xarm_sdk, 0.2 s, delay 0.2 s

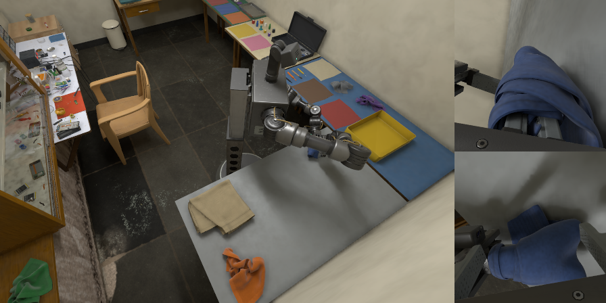R 453 -86 843, 4 41 -91, -1 -91 -41, 110. L 423 -78 816, -11 -96 -26, -4 27 -96, 7. Base. Camera -115 -977 2038, -3 56 -83, 100 7 1
right.set_servo_cartesian([452.8, -86.1, 843.2, -155.9, -2.0, -1.8])
right.set_gripper_position(848)
left.set_servo_cartesian([422.7, -78.3, 816.3, -105.1, -3.7, 174.6])
left.set_gripper_position(56)
base.move(0.0, 0.0, 0.0)

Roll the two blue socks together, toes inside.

right.set_servo_cartesian([453.6, -85.1, 839.9, -155.9, -2.0, -1.7])
left.set_servo_cartesian([422.7, -78.2, 816.4, -105.1, -3.7, 174.6])
left.set_gripper_position(66)
